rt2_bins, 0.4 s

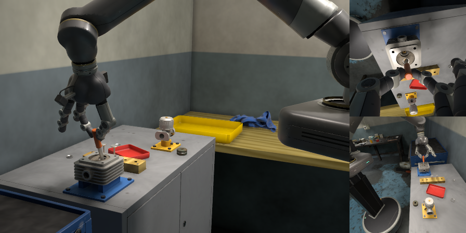R 561 385 165, 18 -25 -95, 97 21 13, 9, tips 0 -16 174, 30 100 175, 0 16 177, -30 105 172. Camera -292 918 436, 70 -68 -22, -69 -72 2

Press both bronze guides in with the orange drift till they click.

0 128 127 125 128 128 128 255 128 128 128 128 128 128 128 128 128 128 128 128
